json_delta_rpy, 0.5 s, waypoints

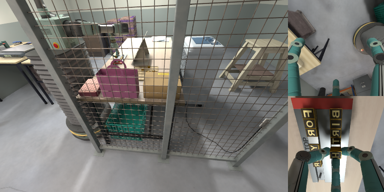R 446 -311 63, 0 1 -100, 45 89 1, 19, tips 0 -21 146, 18 10 146, -10 5 142. L 467 413 270, 0 0 -100, 0 -100 0, 142, tips 0 82 147, 71 -41 147, -71 -41 147. Base. Camera -905 -906 579, 76 16 -63, 17 -98 -5

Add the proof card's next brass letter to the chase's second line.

{"right": {"position": {"x": 4.1, "y": 1.0, "z": -20.7}, "rotation": {"roll": -0.1, "pitch": 0.2, "yaw": 0.4}, "grip": 0.03, "thumb": {"thumb_x": 0.0, "thumb_y": 15.5, "thumb_z": -7.6}, "index": {"index_x": -14.0, "index_y": -19.0, "index_z": -11.0}, "middle": {"middle_x": 2.0, "middle_y": -3.0, "middle_z": -1.0}}, "left": {"position": {"x": 0.3, "y": 0.0, "z": -0.1}, "rotation": {"roll": -0.1, "pitch": 0.0, "yaw": 0.0}}, "base": {"forward": 0.1, "left": 0.3, "turn_left": 0.0}}
